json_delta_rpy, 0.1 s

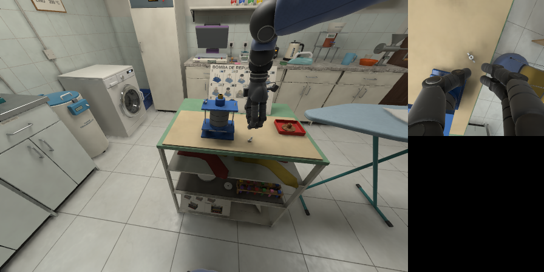R 665 -151 132, -6 -8 -100, -98 -19 7, 19, tips 0 -22 176, 15 20 178, -15 20 178. Base. Camera 141 4 465, 77 9 -63, 11 -99 0

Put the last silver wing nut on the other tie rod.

{"arm": {"position": {"x": 0.6, "y": -0.8, "z": -14.0}}}
